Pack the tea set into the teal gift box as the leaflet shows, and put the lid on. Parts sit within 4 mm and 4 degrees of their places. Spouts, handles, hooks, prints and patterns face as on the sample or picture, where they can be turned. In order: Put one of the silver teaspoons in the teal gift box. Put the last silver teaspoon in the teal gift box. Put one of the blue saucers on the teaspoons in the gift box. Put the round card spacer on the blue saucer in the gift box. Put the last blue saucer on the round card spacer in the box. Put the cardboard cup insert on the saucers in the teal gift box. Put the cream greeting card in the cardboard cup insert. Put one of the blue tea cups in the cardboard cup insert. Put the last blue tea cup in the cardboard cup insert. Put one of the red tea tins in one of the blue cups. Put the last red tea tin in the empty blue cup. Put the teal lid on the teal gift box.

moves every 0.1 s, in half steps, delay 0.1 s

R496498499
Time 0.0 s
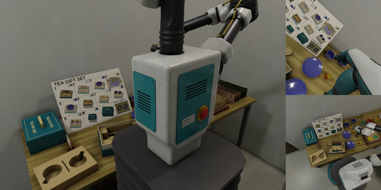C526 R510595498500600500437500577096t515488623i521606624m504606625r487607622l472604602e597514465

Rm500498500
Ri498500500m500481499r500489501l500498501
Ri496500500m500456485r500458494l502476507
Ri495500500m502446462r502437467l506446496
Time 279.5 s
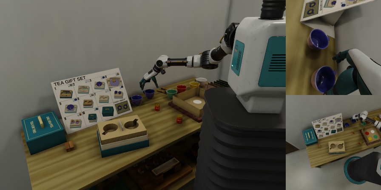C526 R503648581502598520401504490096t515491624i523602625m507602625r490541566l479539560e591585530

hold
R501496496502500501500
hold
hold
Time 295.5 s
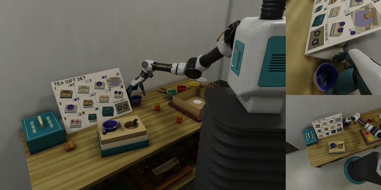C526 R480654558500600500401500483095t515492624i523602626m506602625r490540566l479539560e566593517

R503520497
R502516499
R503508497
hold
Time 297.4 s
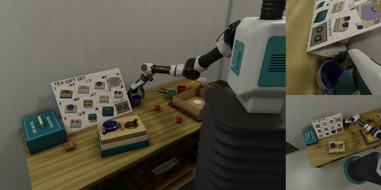C526 R480659558500600500402500483072t515503624i523590626m506590626r490540566l479539560e564593515

Ri500497500
Rt500505501i501500500m499498500l500500499
Rt501513500i500497500m499494499r500500497l500500498
Rt501520500i499493500m499491499l501500497
Ri499491500m500490499r500500497
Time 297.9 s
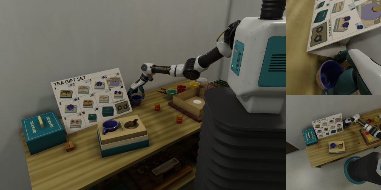C526 R480659558500600500401500483069t515505625i524589626m506589625r490540565l479539558e564593515

Rt500518499i499489500m500489499r500500497l501500497
Rr500500497
Rr500500497l500500498
Rr500500497l500500498
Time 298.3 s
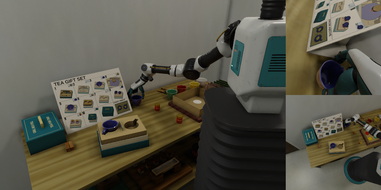C526 R480659558500600500401500483068t515506625i523588626m506589625r490540561l479539555e564593515

R501492496
R501480496r500501498l500501498
R504468495500504500500
R507462481500514500500
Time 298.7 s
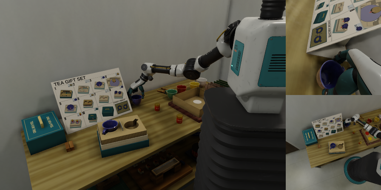C526 R480657558500600500401500483068t515506625i523588626m506589625r491540558l479540553e564593515

R512462464500524500500r499501499l500501499
R516458444500532500500
R519456435500536500500
R519456426499540502500r500501499l500501499
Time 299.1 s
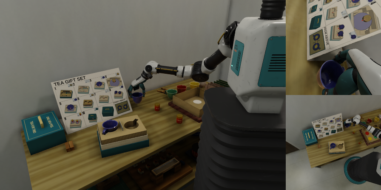C526 R482650550500600500400500501068t515506625i523588626m506589625r490541557l479541552e576597516

R517456428499540502500
R512458431500540500500
R508458438498540499500r500502499
R503458445498540499500
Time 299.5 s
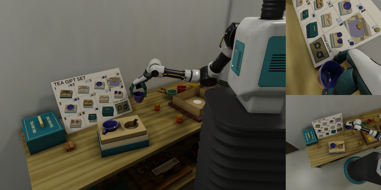C526 R485642536500600500404500528068t515506625i523588626m506589625r490542556l478542551e586603513

R499458452500540500500
R491458458500540500500
R487458465500540500500
R481458472501540498500
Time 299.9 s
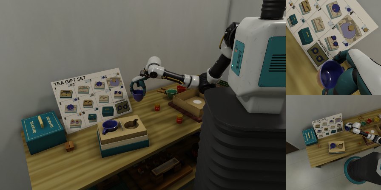C526 R484634527499600500416499554068t515506625i523588626m506589625r490543556l478542551e582610502

R477460479501540498500
R474462482501540498500
R473462484500540500500
R474466482500540500500
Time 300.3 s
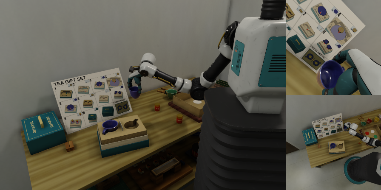C526 R480626523500600500435500576068t515506625i523588626m506589625r490543556l478542551e568612489

R479474479500536500500
R488484484500524500500
hold
hold
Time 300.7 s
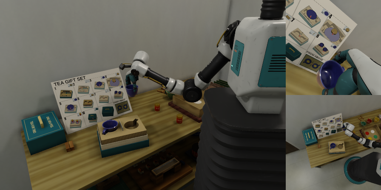C526 R476622520500600499452500588068t515506625i523588626m506589625r490543556l478542551e557610480

hold
hold
hold
R501498498
hold
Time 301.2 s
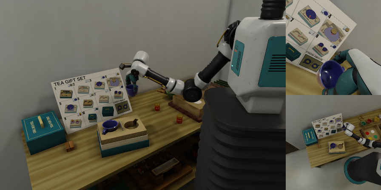C526 R476622521500600499452500588068t515506625i523588626m506589625r490543556l478542551e557610480

hold
hold
B498503502
B493510510
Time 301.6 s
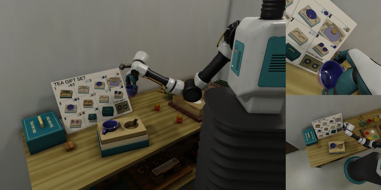C526 R476623521500600499452500588068t515506625i523588626m506589625r490543556l478542551e557610480

B486521520
B479530528
Rt499518499m501490499 B474536533
B473539536
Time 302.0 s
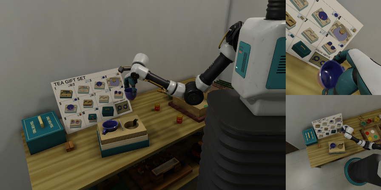C526 R475623507500600499448501585068t515506625i523588626m506589625r490543556l478542551e559610469

B474537535
B478531529
B484522521
R498500508 B492512512
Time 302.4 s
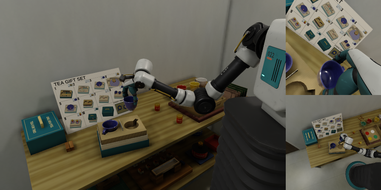C526 R477622476500600500439500580068t514506625i524588626m507589625r490543556l478542551e563610450

hold
Rt502518499i498490500
hold
hold
